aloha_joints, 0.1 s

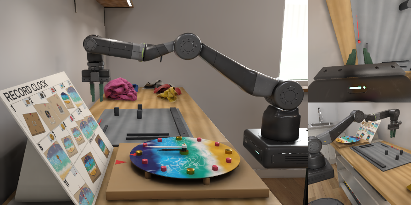R joints 0 71 10 0 100 90, 815 -65 128, 0 0 -100, -100 -1 0, 22. Torso joints 413. Base. Camera 607 1142 344, -2 -98 -19, -100 3 0
[-0.001, 1.236, 0.167, -0.001, 1.741, 1.563, 0.20, 0.413, 0.000, 0.000, 0.000]

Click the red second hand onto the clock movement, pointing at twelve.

[-0.001, 1.250, 0.246, -0.002, 1.645, 1.563, 0.20, 0.413, 0.000, 0.000, 0.000]
